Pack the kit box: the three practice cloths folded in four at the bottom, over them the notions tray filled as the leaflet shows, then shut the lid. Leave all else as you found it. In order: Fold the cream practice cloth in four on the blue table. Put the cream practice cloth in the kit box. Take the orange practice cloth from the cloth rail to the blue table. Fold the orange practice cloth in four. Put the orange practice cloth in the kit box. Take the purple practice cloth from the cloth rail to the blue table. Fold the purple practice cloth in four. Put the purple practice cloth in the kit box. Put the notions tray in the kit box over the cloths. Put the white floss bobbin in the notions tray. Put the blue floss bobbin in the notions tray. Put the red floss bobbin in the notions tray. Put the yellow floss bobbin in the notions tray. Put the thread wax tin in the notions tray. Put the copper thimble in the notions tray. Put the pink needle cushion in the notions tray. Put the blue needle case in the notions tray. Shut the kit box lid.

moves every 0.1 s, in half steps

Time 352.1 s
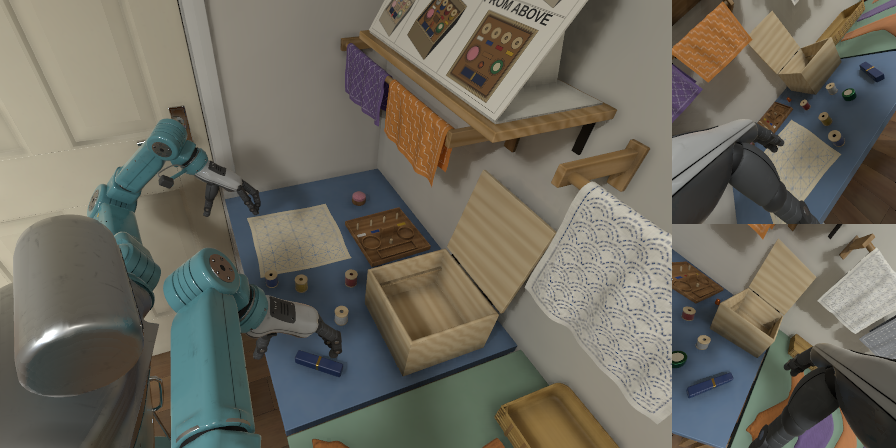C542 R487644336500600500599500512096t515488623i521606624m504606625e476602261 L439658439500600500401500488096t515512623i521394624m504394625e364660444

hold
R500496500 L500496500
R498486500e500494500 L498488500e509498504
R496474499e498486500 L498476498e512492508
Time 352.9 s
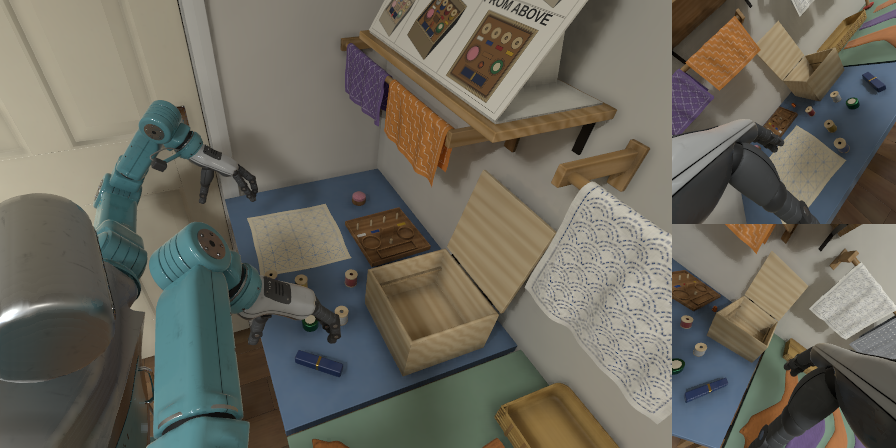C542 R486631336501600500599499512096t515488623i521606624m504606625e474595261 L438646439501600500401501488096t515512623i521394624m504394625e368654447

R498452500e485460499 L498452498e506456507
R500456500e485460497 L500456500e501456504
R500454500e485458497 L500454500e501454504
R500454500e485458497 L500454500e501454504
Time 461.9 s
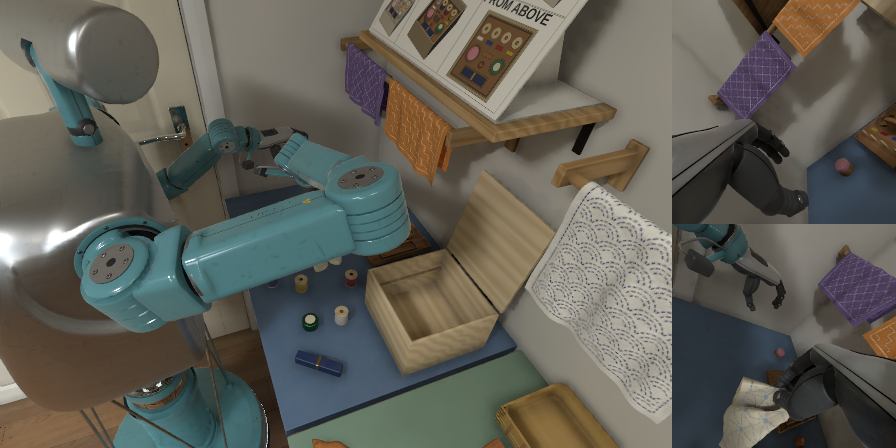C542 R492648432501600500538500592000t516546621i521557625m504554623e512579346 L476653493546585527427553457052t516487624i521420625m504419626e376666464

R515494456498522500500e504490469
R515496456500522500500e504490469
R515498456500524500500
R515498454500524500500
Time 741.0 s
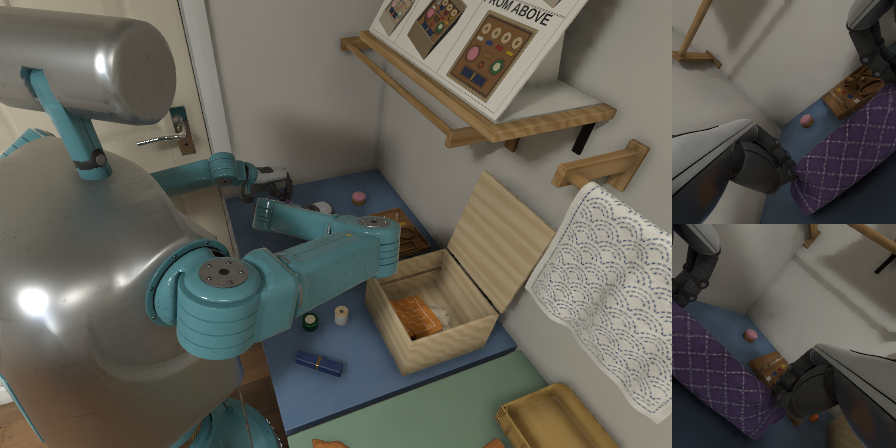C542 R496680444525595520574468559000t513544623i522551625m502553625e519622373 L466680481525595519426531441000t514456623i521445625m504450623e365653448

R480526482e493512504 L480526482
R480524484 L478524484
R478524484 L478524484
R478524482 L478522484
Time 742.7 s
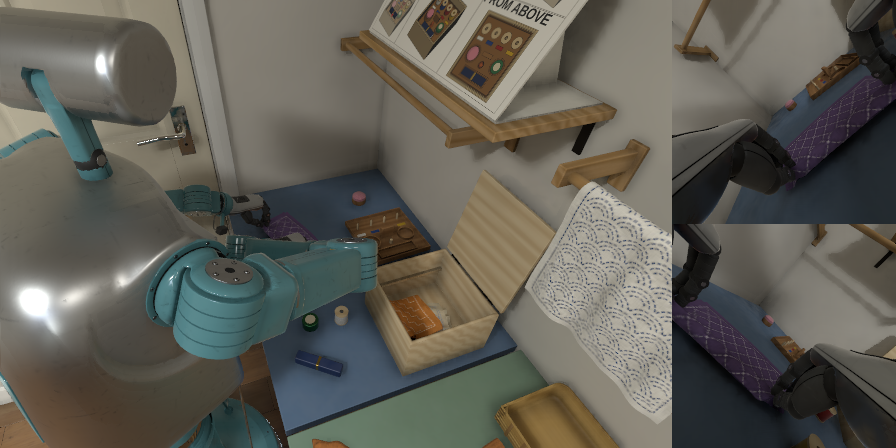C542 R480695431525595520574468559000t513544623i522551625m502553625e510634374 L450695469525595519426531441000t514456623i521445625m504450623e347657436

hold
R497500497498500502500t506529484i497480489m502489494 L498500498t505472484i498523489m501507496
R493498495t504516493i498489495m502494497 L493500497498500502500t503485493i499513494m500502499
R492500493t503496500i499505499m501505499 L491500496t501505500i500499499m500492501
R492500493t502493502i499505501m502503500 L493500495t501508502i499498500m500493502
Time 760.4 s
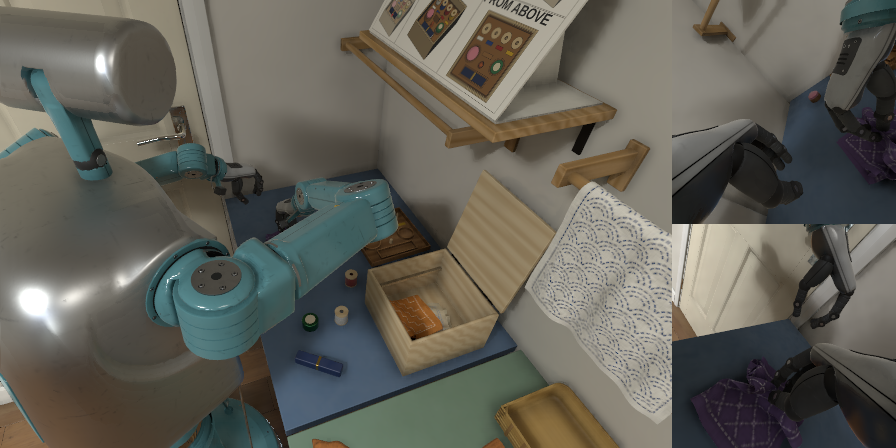C542 R471691455500600500441500581000t521542622i528557625m505557625e515608381 L443675476512598513434518427027t515475624i521432625m504432625e350649447

R500522500
R500524500
R500524500
R500518500
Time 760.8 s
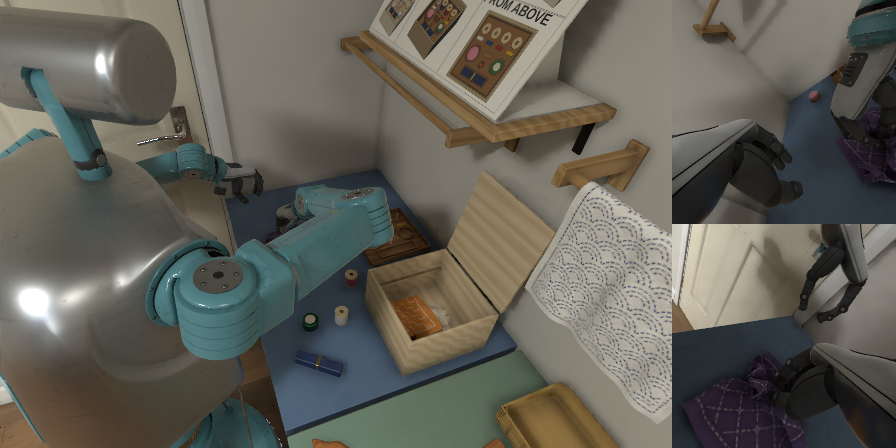C542 R471696455500600500441500581000t521542622i528557625m505557625e514612381 L443675476513598513434518427027t515475624i521432625m504432625e350649447

R500512498
R502506500
hold
R500502500
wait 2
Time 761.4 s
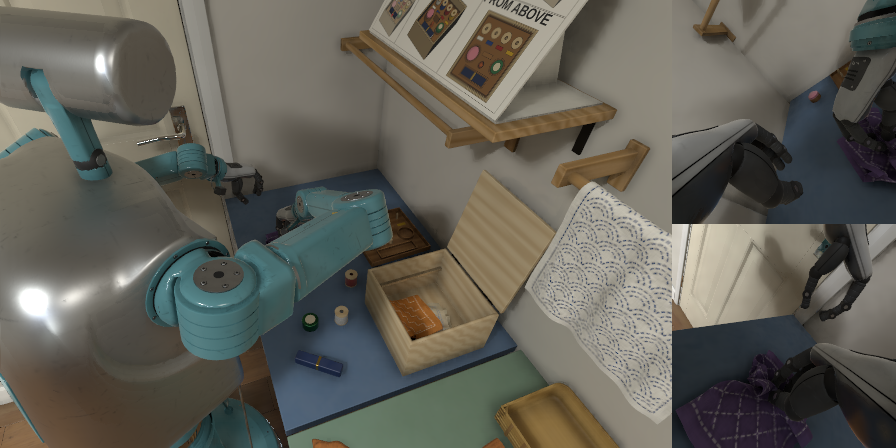C542 R471697455500600500441500581000t521542622i528557625m505557625e514613381 L443675476513598513434518427027t515475624i521432625m504432625e350649447

hold
R500504500
hold
hold
hold
R502504500
hold
hold
R500506498
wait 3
R500500500
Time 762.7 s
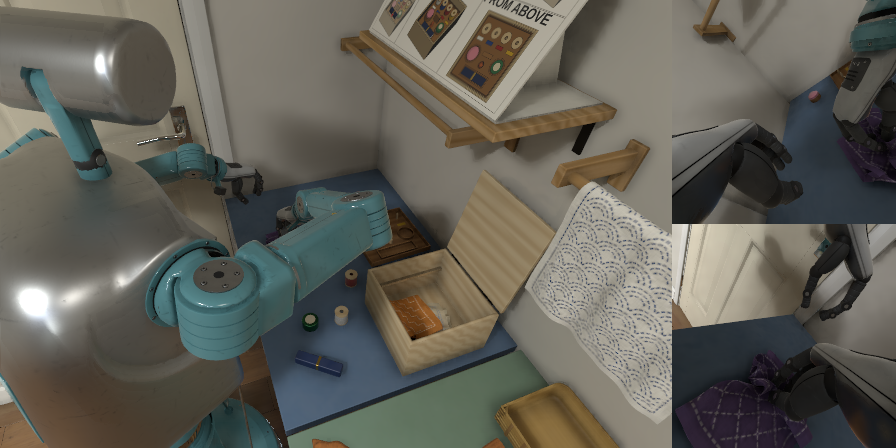C542 R471697455500600500441500581000t521542622i528557625m505557625e514614381 L443675476513598513434518427027t515475624i521432625m504432625e350649447

hold
hold
hold
R500500500
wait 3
Rt499531483
R500504500t498521490i492485494m499493496
R500506500t495504498i493495498m499499499
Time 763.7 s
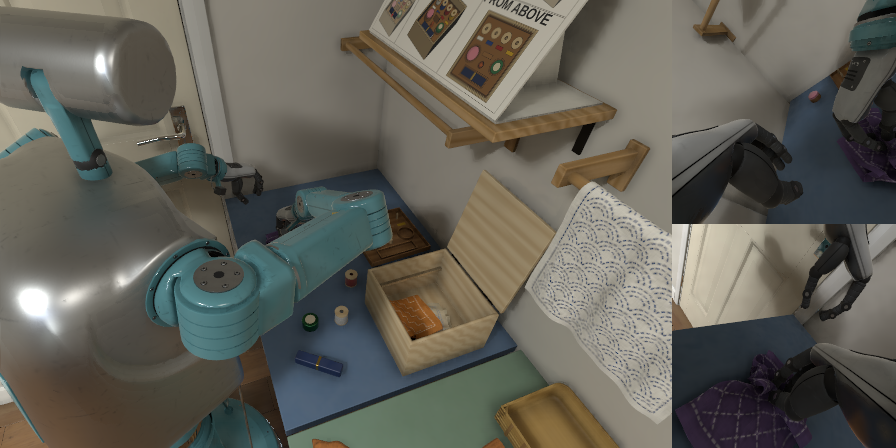C542 R471697455500600500441500581000t520542622i526558625m505556624e514614381 L443675476513598513434518427027t515475624i521432625m504432625e350649447

Rt495492502i496502500m499504501
Rt496490502i499503500m500505501
Rt497490502m500505501
Rt498492501i499505501m500505501
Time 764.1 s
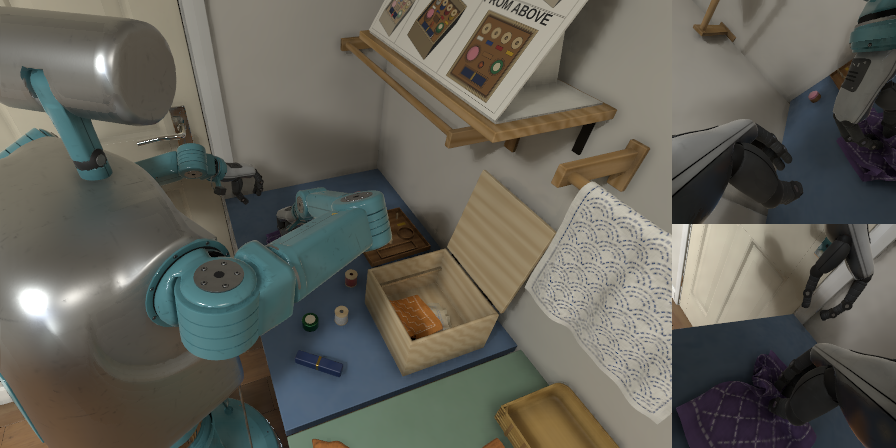C542 R471697455500600500441500581011t515534624i521560625m504560625e514614381 L443675476513598513434518427027t515475624i521432625m504432625e350649447

Rt499494501i499505501m500505501
Rt500495500i499505501m500505501
hold
Rt501495500i500506501m500505501
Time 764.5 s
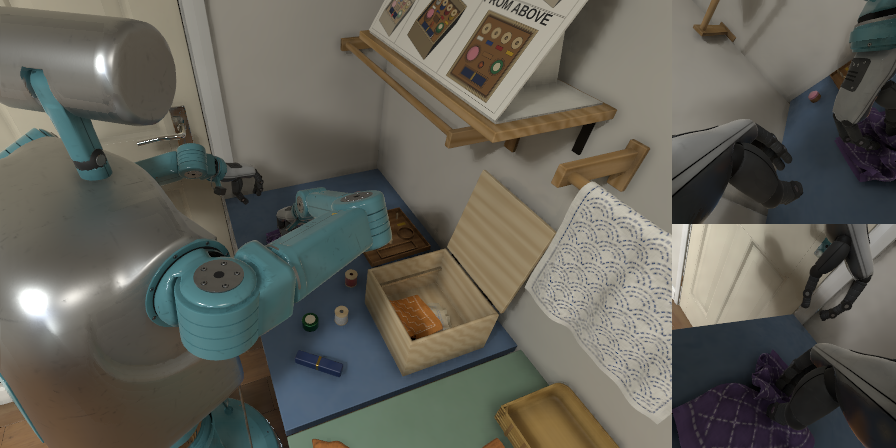C542 R471697455500600500441500581021t514528624i520564625m504564625e514614381 L443675476513598513434518427027t515475624i521432625m504432625e350649447

Rt501498500m500505500
Rt500498500i500507500m500507500
Ri501507500
Rt500498500i501508500m500505500
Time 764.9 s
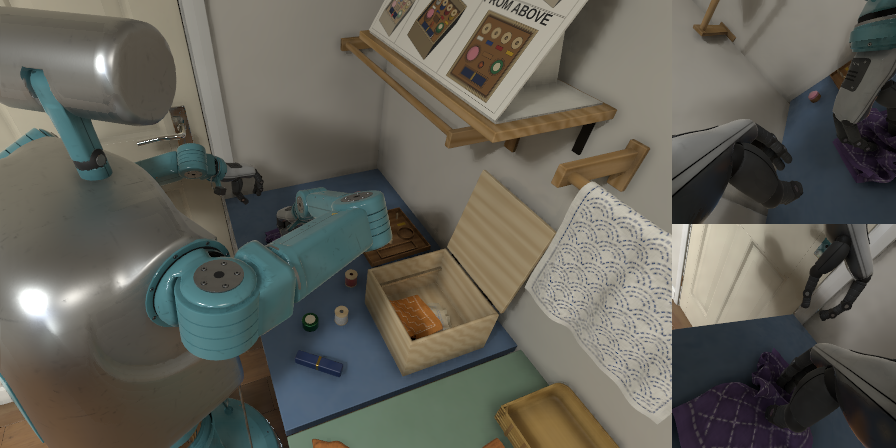C542 R471697455500600500441500581029t515525624i521569625m504570625e514614381 L443675476513598513434518427027t515475624i521432625m504432625e350649447

Rt500498500i501507500
Rt500496500i500507500m501505500
Rt500496500
R500502498t500495500i500506500m500505500
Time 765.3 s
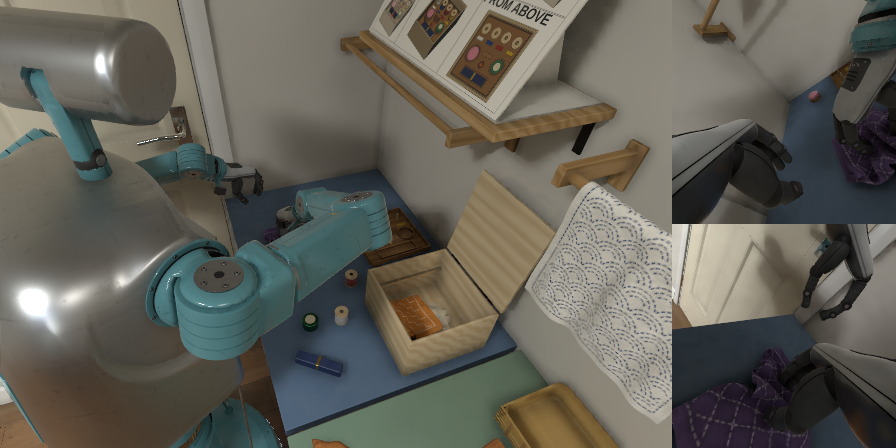C542 R471697455500600500441500581038t515522624i521576625m505575625e514614381 L443675476513598513434518427027t515475624i521432625m504432625e350649447

Rt500496500m500505500
Rt500495500i500505500m500506500
Ri500504500
Rt500495500i500505500m500506501
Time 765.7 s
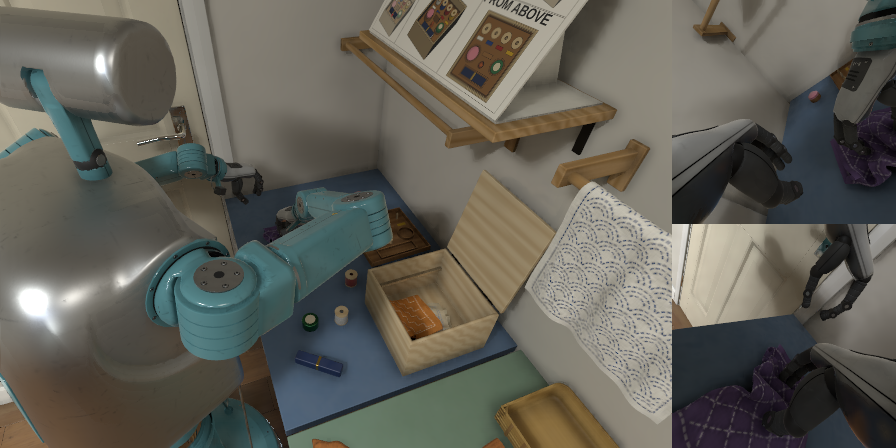C542 R471697455500600500441500581049t515517624i521581625m505581625e514614380 L443675476513598513434518427027t515475624i521432625m504432625e350649447

Ri500504500
Rt501495500i500505500m499506501
Ri500502500
Rt500495500m499506500
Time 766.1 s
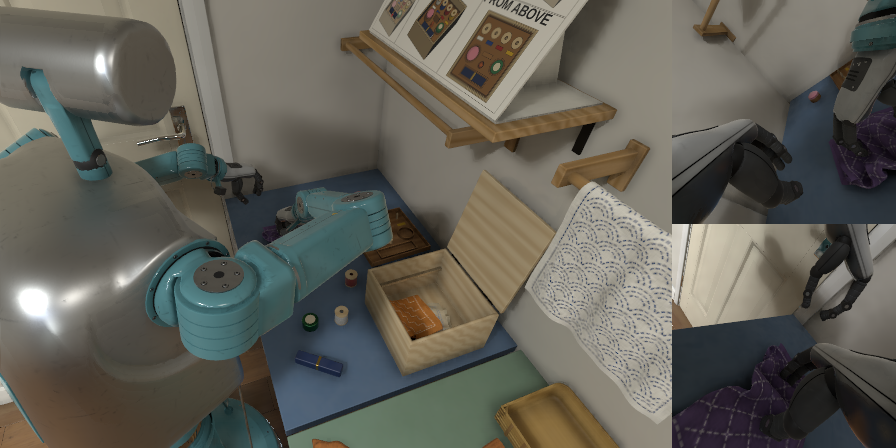C542 R471697455500600500441500581058t515512624i521586625m504585625e514614380 L443675476513598513434518427027t515475624i521432625m504432625e350649447

Rt500496500i500499500m500506500
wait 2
Rt500497500i500502500m500504500
hold
Rm500503501
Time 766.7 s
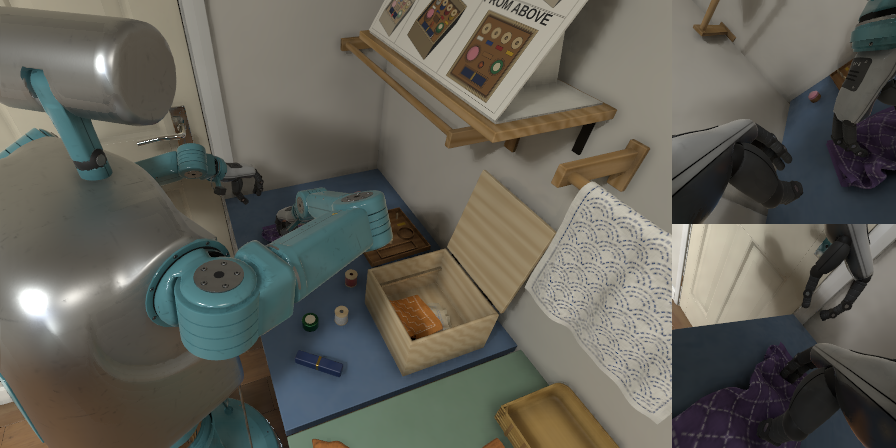C542 R471697455500600500441500581068t515506624i521588625m504591625e514614380 L443675476513598513434518427027t515475624i521432625m504432625e350649447

hold
Rt500497500i500503500m500504501
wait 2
Rm500502500
Rt500497500i500502500m500504500
R500502500
Rm501503500
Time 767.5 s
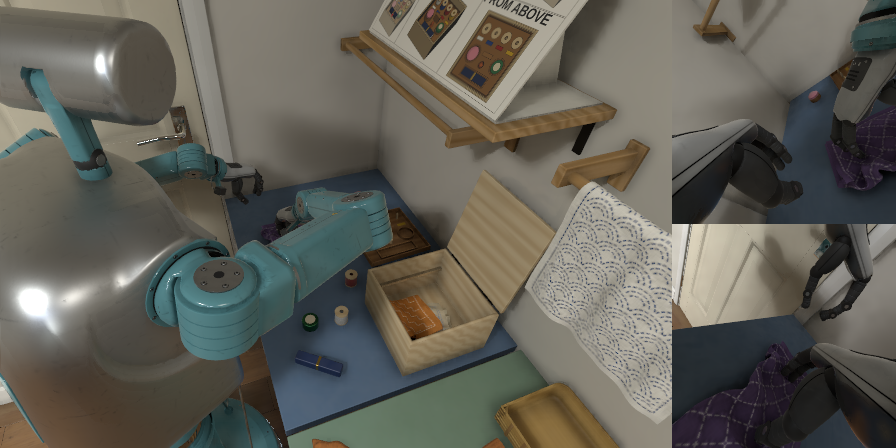C542 R471697455500600500441500581076t515502624i521592625m504594625e514614380 L443675476513598513434518427027t515475624i521432625m504432625e350649447

hold
Rt500496500i500503500m500504500
hold
hold
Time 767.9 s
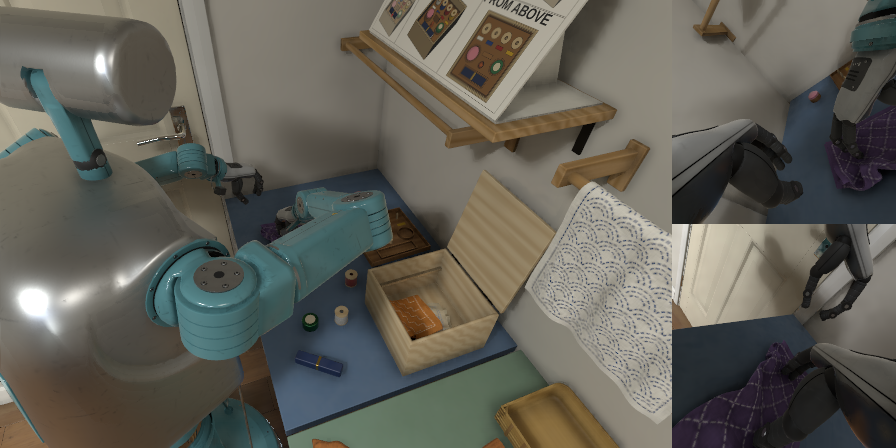C542 R471697455500600500441500581082t515499624i521595625m504597625e514614380 L443675476513598513434518427027t515475624i521432625m504432625e350649447

hold
Rt500498500i500503500m500504500
hold
hold
Rm500501501
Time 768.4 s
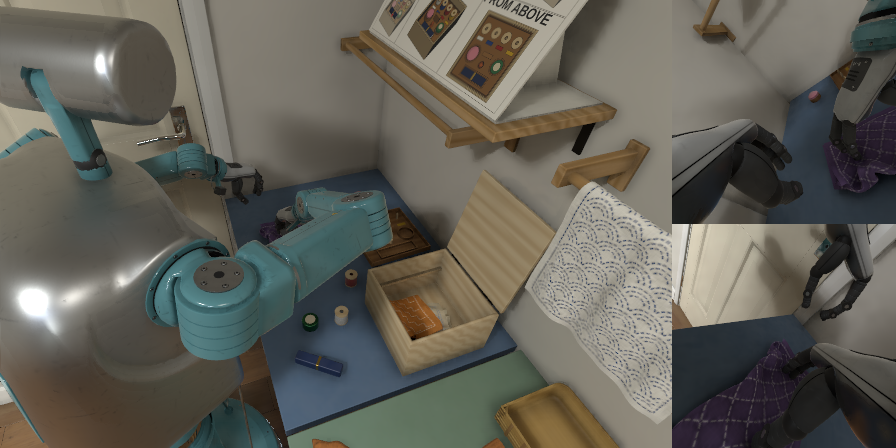C542 R471697455500600500441500581090t515495624i521599625m504601626e514614380 L443675476513598513434518427027t515475624i521432625m504432625e350649447

Rt500497500i500502500m500503501
hold
Rm500503500
hold
R500500500t500499500i500501500
R500494500
R500488500t500499500i500502500m500502500
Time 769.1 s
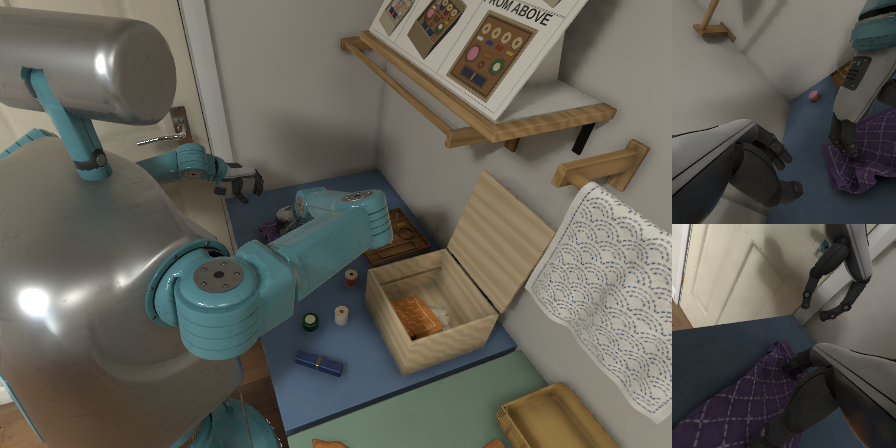C542 R471697455500600500441500581095t515492624i521601625m504603626e514613380 L443675476512598513434518427027t515475624i521432625m504432625e350649447

R500482502m500500499
R500480500t500499500i500502500
R500478500
R500480500
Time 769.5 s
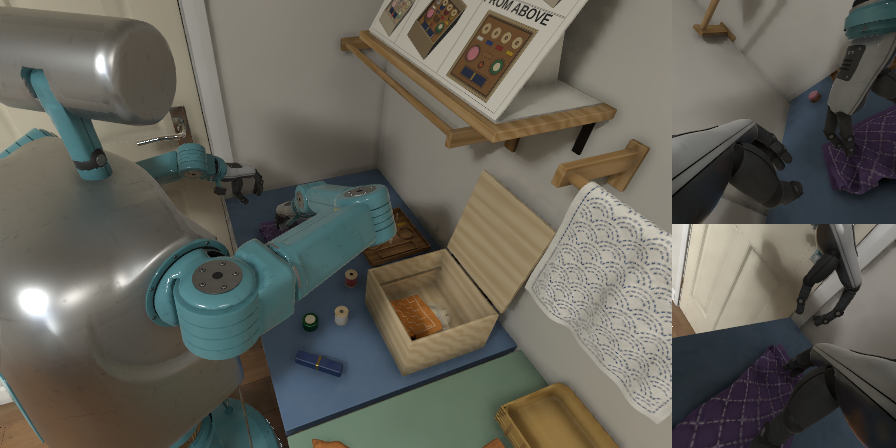C542 R471692455500600500441500581096t515491624i522604625m504603625e515610380 L443675476513598513434518427027t515475624i521432625m504432625e350649447

R500486500m500500501
hold
hold
Rt500501500
R496500499t500504501i500496501m500496500
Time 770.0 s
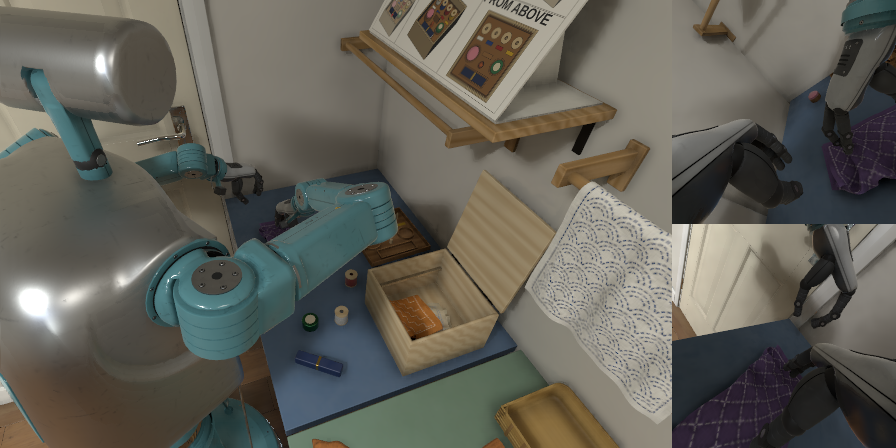C542 R471691455500600500441500581096t515491624i522604625m504603626e516609380 L443675476513598513434518427027t515475624i521432625m504432625e350649447

R489500498500502500500t500506500i500493500m500493499
R483500496500506500500t500511500i500489500m500489500e497496503
R478500494500508500500t500504501i500499500m500499500e497498503
R476502495500508502500t501517501i499490501m500495500e497500503
